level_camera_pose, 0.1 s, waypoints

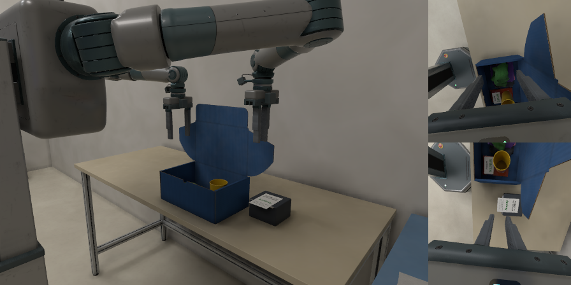R 160 208 958, -1 100 0, 74 1 67, 29. L -154 250 1229, 0 100 0, 68 0 73, 86. Base. Camera 528, 0 23 97, 100 0 0
R540552490499600500574501567029 L461563557500600500568500573086 B500500500

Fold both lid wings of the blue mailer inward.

R541550495500600500573501568029 L459555567500600500568500573085 B500499500
